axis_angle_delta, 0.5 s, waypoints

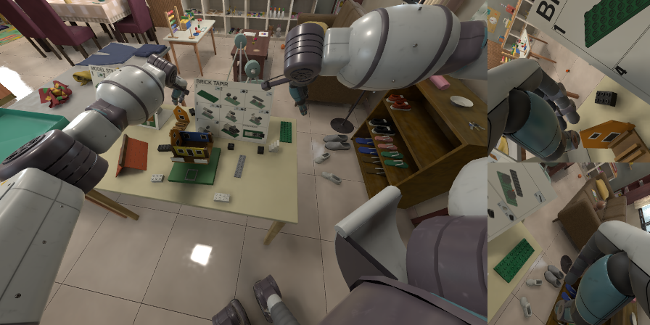R 519 -476 284, -25 -35 -91, 82 -57 0, 14, tips 22 34 153, 23 82 155, 9 54 92. L 1006 -111 146, 29 31 -91, -73 68 0, 8, tips 22 -44 152, 33 -73 154, 9 -73 154. Base. Head -30 55. Camera 188 -36 651, 50 -29 -82, -50 -87 0

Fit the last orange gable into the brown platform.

right position: 0.0 0.0 0.1; rotation: 0.23 0.96 0.13 0.4; gripper: 1.4; thumb: 0.0 0.0 0.0; index: 0.0 0.0 0.0; middle: 0.0 0.0 0.0
left position: 0.0 0.0 -3.6; rotation: -0.24 -0.43 0.87 0.5; gripper: 0.9; thumb: -0.1 0.0 0.0; index: 0.0 -0.1 0.0; middle: 0.0 0.0 0.0
base: 0.0 0.0 0.0
head: 0.8 -0.1
